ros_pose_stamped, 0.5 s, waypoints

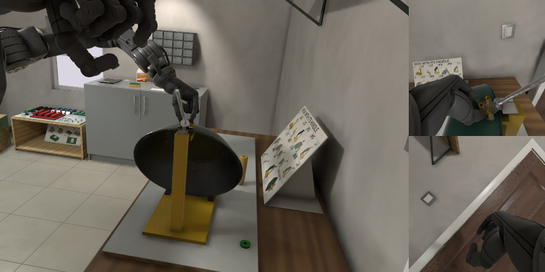R 602 -278 510, 64 0 -77, 77 0 64, 11, tips 14 23 91, 14 56 92, 5 36 62, -8 34 55, -17 33 50. L 564 216 316, 20 -49 -85, -93 -38 0, 6, tips 10 -24 105, 13 -49 106, 5 -37 62, -8 -34 55, -18 -33 50. Base. Camera 701 -532 538, -11 94 -33, 99 15 8
right_pose: {position: {x: 0.6019, y: -0.2778, z: 0.5096}, orientation: {x: 0.665, y: 0.665, z: 0.239, w: 0.242}}
right_gripper: {position: 0.0107}
right_thumb: {thumb_x: 0.0143, thumb_y: 0.0229, thumb_z: 0.0909}
right_index: {index_x: 0.0144, index_y: 0.0561, index_z: 0.0920}
right_middle: {middle_x: 0.0050, middle_y: 0.0362, middle_z: 0.0622}
right_ring: {ring_x: -0.0079, ring_y: 0.0336, ring_z: 0.0553}
right_little: {little_x: -0.0174, little_y: 0.0332, little_z: 0.0504}
left_pose: {position: {x: 0.5639, y: 0.2164, z: 0.3156}, orientation: {x: 0.797, y: -0.536, z: 0.229, w: 0.154}}
left_gripper: {position: 0.0059}
left_thumb: {thumb_x: 0.0099, thumb_y: -0.0241, thumb_z: 0.1046}
left_index: {index_x: 0.0132, index_y: -0.0486, index_z: 0.1057}
left_middle: {middle_x: 0.0055, middle_y: -0.0367, middle_z: 0.0624}
left_ring: {ring_x: -0.0082, ring_y: -0.0337, ring_z: 0.0553}
left_little: {little_x: -0.0179, little_y: -0.0329, little_z: 0.0500}
base: {forward: 0.0000, left: 0.0000, turn_left: 0.000}

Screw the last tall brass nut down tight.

right_pose: {position: {x: 0.6020, y: -0.2784, z: 0.5094}, orientation: {x: 0.666, y: 0.665, z: 0.239, w: 0.241}}
right_gripper: {position: 0.0108}
right_thumb: {thumb_x: 0.0142, thumb_y: 0.0231, thumb_z: 0.0908}
right_index: {index_x: 0.0150, index_y: 0.0553, index_z: 0.0920}
right_middle: {middle_x: 0.0050, middle_y: 0.0363, middle_z: 0.0623}
right_ring: {ring_x: -0.0080, ring_y: 0.0336, ring_z: 0.0549}
right_little: {little_x: -0.0177, little_y: 0.0332, little_z: 0.0498}
left_pose: {position: {x: 0.5674, y: 0.2158, z: 0.3135}, orientation: {x: 0.575, y: -0.771, z: 0.161, w: 0.220}}
left_gripper: {position: 0.0000}
left_thumb: {thumb_x: 0.0130, thumb_y: -0.0329, thumb_z: 0.1026}
left_index: {index_x: 0.0143, index_y: -0.0425, index_z: 0.1037}
left_middle: {middle_x: 0.0055, middle_y: -0.0368, middle_z: 0.0571}
left_ring: {ring_x: -0.0082, ring_y: -0.0337, ring_z: 0.0521}
left_little: {little_x: -0.0170, little_y: -0.0329, little_z: 0.0465}
